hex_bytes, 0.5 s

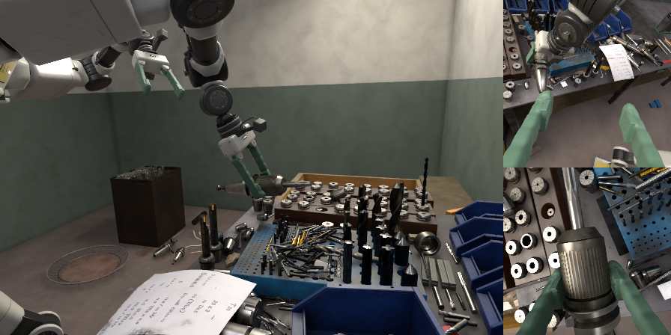R 22 250 844, 44 90 5, -44 27 -86, 50. L -248 -3 976, 41 60 -69, -77 -16 -61, 85. Camera 1169, -1 23 97, 100 3 0

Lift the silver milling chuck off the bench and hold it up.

8887485739869745ABAC8A375A4A29A548CC40D8BF
